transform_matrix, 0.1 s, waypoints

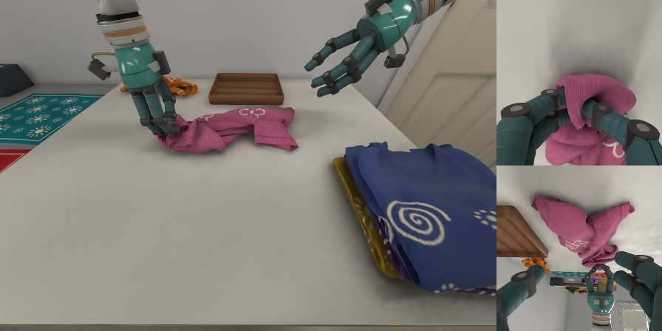R 564 -135 927, 7 74 -67, -100 2 -7, 75, tips 0 -47 145, 12 46 146, -12 46 146. L 512 165 842, 2 -8 -100, 100 -1 2, 1, tips 0 9 143, 12 -10 145, -12 -10 145. Base. Head 0 45. Camera 189 0 1048, 71 0 -71, 0 -100 0
right matrix: 0.040 -0.997 0.068 0.564 -0.670 0.024 0.742 -0.135 -0.741 -0.075 -0.667 0.927; gripper: 0.075; thumb: 0.000 -0.047 0.145; index: 0.012 0.046 0.146; middle: -0.012 0.046 0.146
left matrix: 0.015 1.000 0.016 0.512 0.997 -0.013 -0.080 0.165 -0.080 0.017 -0.997 0.842; gripper: 0.001; thumb: 0.000 0.009 0.143; index: 0.012 -0.010 0.145; middle: -0.012 -0.010 0.145
base: 0.000 0.000 0.000
head: 0.001 0.787

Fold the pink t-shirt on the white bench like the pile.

right matrix: 0.042 -0.997 0.071 0.564 -0.671 0.024 0.741 -0.135 -0.740 -0.079 -0.667 0.926
left matrix: 0.015 1.000 0.014 0.512 0.997 -0.014 -0.079 0.165 -0.079 0.015 -0.997 0.844; thumb: 0.000 0.004 0.142; index: 0.012 -0.005 0.144; middle: -0.012 -0.005 0.144
head: 0.001 0.781
